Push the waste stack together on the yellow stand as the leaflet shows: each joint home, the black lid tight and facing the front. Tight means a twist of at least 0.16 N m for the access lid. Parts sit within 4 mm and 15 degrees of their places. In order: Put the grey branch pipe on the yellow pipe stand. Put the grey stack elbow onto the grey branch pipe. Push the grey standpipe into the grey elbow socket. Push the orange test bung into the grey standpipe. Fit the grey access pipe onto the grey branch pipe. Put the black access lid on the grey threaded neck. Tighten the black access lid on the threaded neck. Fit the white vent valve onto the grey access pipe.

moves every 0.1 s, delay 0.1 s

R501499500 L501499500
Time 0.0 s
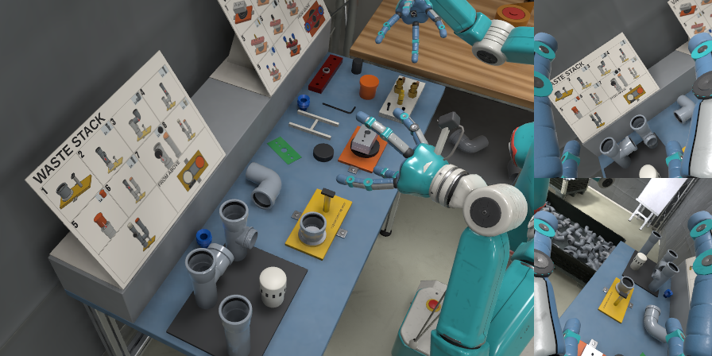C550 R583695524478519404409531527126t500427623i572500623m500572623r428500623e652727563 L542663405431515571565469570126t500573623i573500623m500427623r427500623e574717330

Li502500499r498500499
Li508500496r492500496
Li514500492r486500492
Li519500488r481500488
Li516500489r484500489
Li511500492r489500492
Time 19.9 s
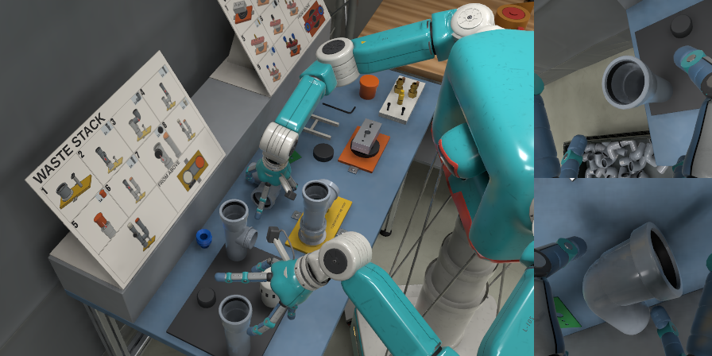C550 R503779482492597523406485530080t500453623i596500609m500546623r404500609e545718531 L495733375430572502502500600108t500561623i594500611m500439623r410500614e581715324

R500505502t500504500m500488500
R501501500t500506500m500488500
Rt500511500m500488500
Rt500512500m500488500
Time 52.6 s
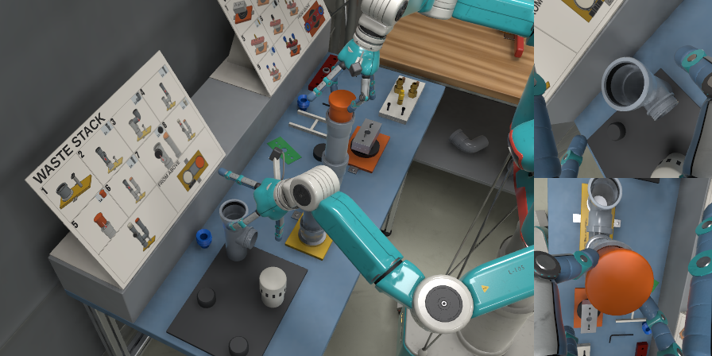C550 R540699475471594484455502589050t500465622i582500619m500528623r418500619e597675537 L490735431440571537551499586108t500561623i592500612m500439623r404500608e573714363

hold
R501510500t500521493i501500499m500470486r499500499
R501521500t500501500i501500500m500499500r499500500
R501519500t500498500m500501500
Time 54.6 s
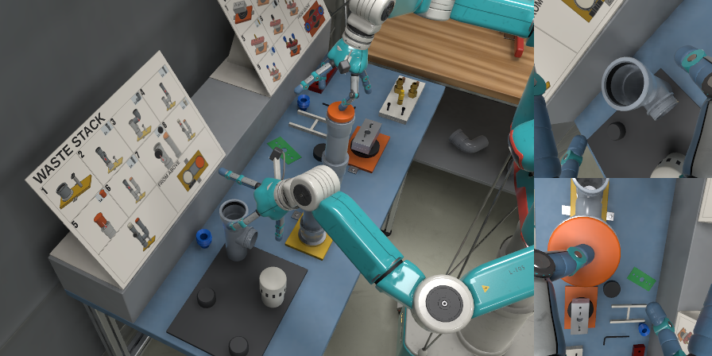C550 R536704483471594482455503589067t500460622i596500608m500540623r404500609e598680542 L490735431440571537551499586108t500561623i592500612m500439623r404500608e573714363

R500514501t500499502e500504502
Rt500498502
R500513501
hold
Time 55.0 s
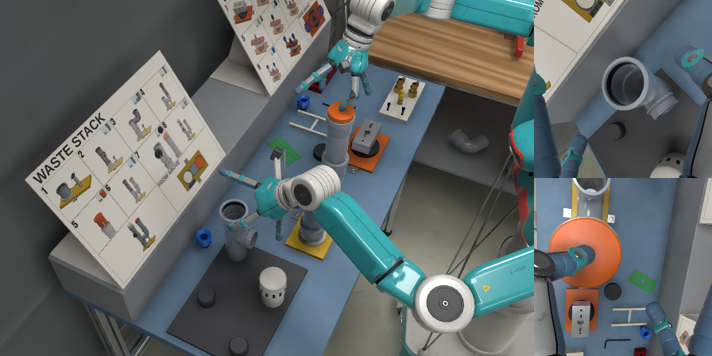C550 R536705483471594480455505589066t500461622i596500608m500540623r404500608e598680543 L490735431440571537551499586108t500561623i592500612m500439623r404500608e573713363

Rt500497502
Rt500492502m500504500 L499501501t500496500m500506500
R500508501t500482502m500513500 L494510503t500488500m500513500
R501502501t500470500m500521500 L488520505m500513500
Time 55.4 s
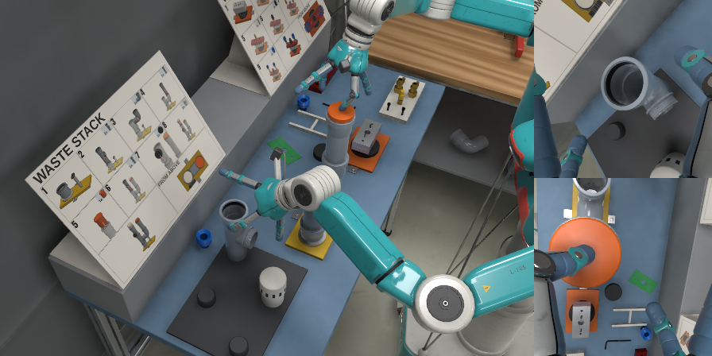C550 R536705483471594480455505589067t500460622i596500608m500541623r404500608e598680543 L490736431440571537551499586107t500560623i592500612m500440623r404500608e573714363

R502493500t500467498m500519500 L484525507499500499500t500491500m500513500
R504484498t500471496 L485524507t500495500m500513500
R504477500t500494498 L490517506t500496500m500513500
R504481501t500507501 L495511504500500501500t500495500m500512500
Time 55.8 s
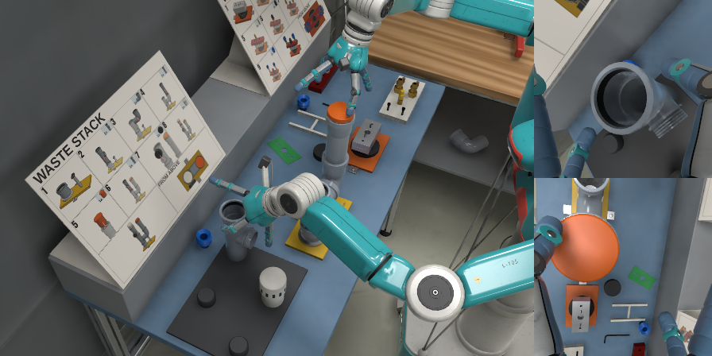C550 R536702484472594482455503589119t500428622i596500608m500561623r404500608e598678542 L484746433441572536551499586080t500549623i592500612m500455623r404500608e572716370

R502488501t500511502 L497504502t500493500m500512500
R501495500 Lt500489500m500511500
Lt500488500m500511500
Lt500488500m500509500
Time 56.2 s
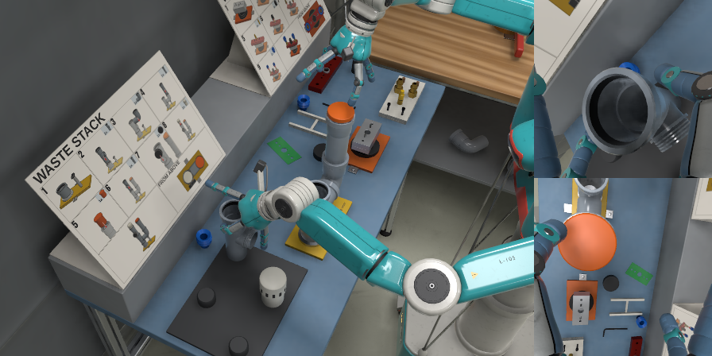C550 R537697484471594483455502589113t500436623i596500608m500562623r404500608e598675541 L482749434440572536551500586058t500541623i592500612m500469623r404500608e572717373

Lt500494499m500509497
Lt500481493i501500499m500530484r504500503
Lt500468483i499500501m500545466r505500504
Lt500463479i496500503m500547461r505500504
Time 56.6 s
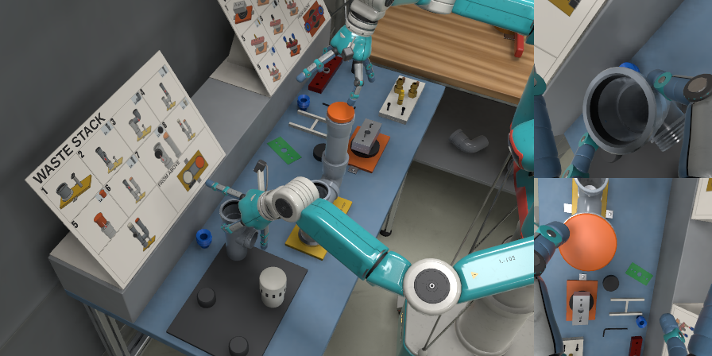C550 R537697484471594483455502589112t500437623i596500608m500562623r404500608e598675541 L482749435440572536551500586050t500535623i592500612m500472623r404500609e572717372

R502499501500499500500 L501497500t500463479i496500503m500547461r505500504
R504498508498498503500 L501492500t500465481i495500503r505500504
R506499518496496506500 L502485501i495500503m500547462r505500504e499498501
R509505530495494508500 L502476501i495500503r506500504
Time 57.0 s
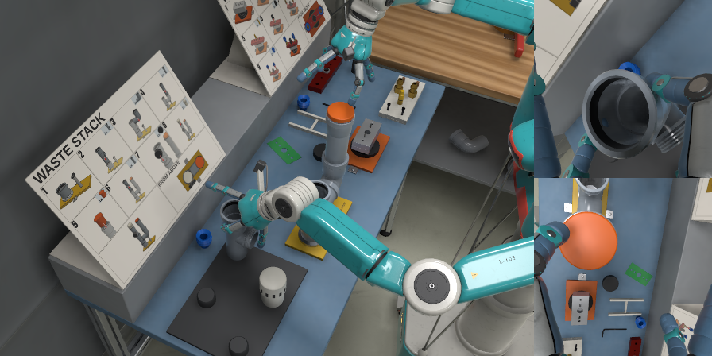C550 R537697485470594482454502589112t500437623i596500608m500562623r404500608e599676543 L482749434440572536551500586047t500533622i588500616m500472622r410500614e572716372

R510511538494493508500 L504470500i494500503r506500504
R509521540494493509500 L511464497i494500503r506500504
R507530537494493509500e529532547 L520463494i495500503m500548461r506500503
R505537532494494509500 L527462492i494500503
